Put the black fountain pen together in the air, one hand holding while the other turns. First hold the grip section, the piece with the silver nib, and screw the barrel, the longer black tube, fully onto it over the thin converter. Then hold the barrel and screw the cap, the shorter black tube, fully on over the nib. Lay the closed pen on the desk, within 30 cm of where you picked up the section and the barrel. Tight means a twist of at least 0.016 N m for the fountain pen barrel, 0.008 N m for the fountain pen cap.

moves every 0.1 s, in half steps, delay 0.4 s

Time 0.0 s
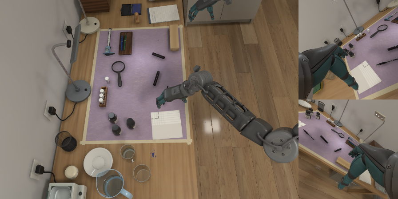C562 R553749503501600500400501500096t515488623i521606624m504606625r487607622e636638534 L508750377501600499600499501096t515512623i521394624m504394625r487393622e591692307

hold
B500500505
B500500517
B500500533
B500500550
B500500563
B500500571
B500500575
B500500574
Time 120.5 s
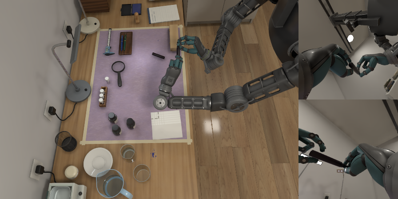C562 R520748458402501518503402521008t515533624i525553626m506559624r490543556e602776528 L515746432515506599461592500030t515475625i523429625m506431625r490459562e582759383

L500500500497496496500t500505500i500495500m500495500r500500501
L502500498492488491500
L502498491487476484500e550544462
L504496481481464477500
L503494473476456472500
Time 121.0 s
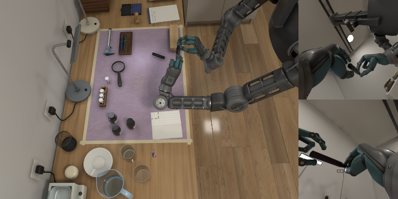C562 R520748458402501518503402521007t515534624i523554626m507558624r490543556e602776528 L515745432513507599462593499038t515480625i523427625m506426625r490460566e582759383

L503494471476452470500
L502492477476450470500
L503492485476450470500
L505492493473450468500
L504492499473452468500e560492423
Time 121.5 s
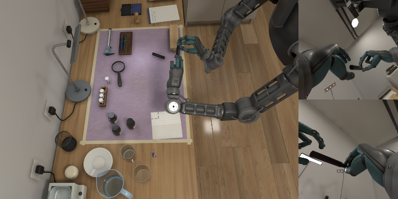C562 R520748458402501517503402521007t515534624i523554626m507558624r490543556e602776528 L514745427487524596484595475044t515483624i523424625m506424625r490460566e600771370

L503490504476454470500e542474414
L501490504479458474500
L503492506479460478500
Rt505514495i498490496 L503492506482464479500
L503494506482466479500e493476475
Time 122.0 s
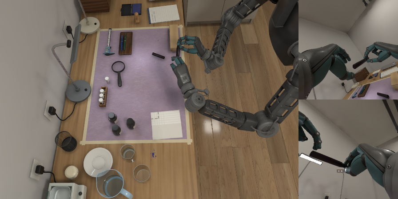C562 R520748458402501518503402521007t515534624i523554626m507558624r490543556e602776528 L514745425461552576525586455044t515483624i523424625m506424625r490460566e616772353

L499494506481466477500
L498496509479460474500
L497494507476454472500
L495494507476450470500
L496494511473448468500
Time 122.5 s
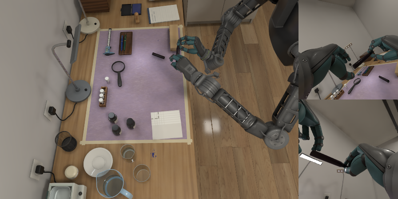C562 R520748458402501518503402521007t515534624i523554626m507558624r490543556e602776528 L515744426453572551555569453044t515483624i523424625m506424625r490460566e616764342

L498496521473450468500
L500496531474452470500t500498500
L503500546479464478500t500494500i500502500m500502500r500500499
L507502558487478484500t500497500i500503500m500503500r500499500
L508504551492490491500t500495500m500502500r500500499
